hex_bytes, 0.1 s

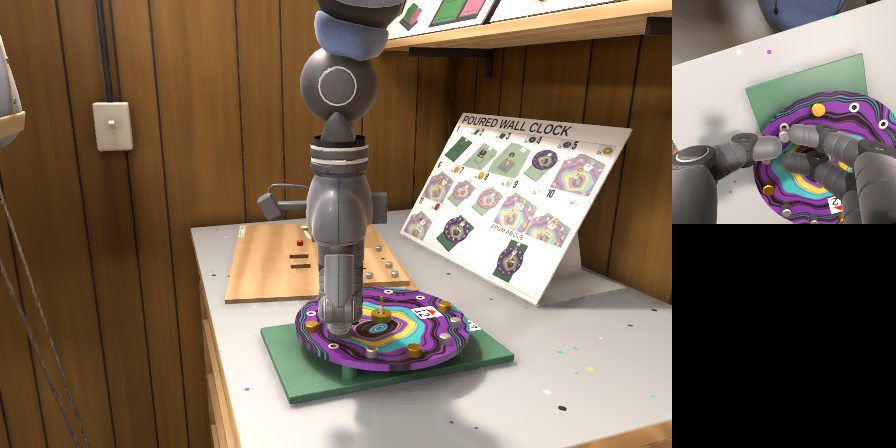R 4 268 541, 0 100 3, 2 -3 100, 2, tips 0 -14 159, 15 14 161, -15 8 158. Camera 337, 0 27 96, 100 0 0

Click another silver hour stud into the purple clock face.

8007F2840800800800FFF800800800800800800800800800
